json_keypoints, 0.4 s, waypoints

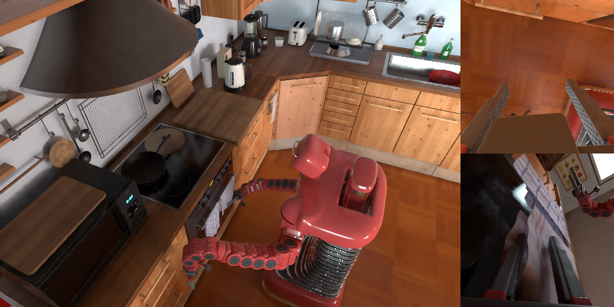R 590 -1 571, 22 94 26, -77 0 64, 32. L 493 556 709, 1 0 -100, 27 -96 0, 80. Camera 12 1071 2206, 32 -64 -69, -91 -42 -3
{"right": {"points": [563.3, -113.5, 539.3, 610.2, -0.9, 554.1, 570.3, -0.8, 587.5]}, "left": {"points": [491.9, 556.1, 829.0, 506.2, 508.3, 709.0, 479.0, 604.5, 709.0]}}

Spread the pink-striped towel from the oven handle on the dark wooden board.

{"right": {"points": [563.4, -113.9, 539.7, 602.6, -1.4, 561.0, 578.1, -1.3, 581.6]}, "left": {"points": [491.8, 556.0, 828.9, 506.2, 508.2, 708.9, 479.0, 604.4, 709.0]}}
